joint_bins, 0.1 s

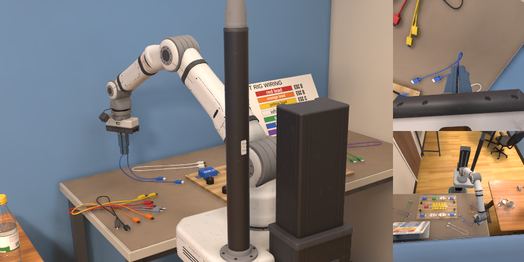R joints -13 46 74 0 60 70, 695 150 954, -1 0 -100, 83 56 -1, 3. Torso joints 514. Base. Camera -1044 737 1576, 85 -43 -29, -46 -89 -3

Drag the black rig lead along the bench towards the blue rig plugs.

125 133 124 128 126 154 11 128 128 128 128
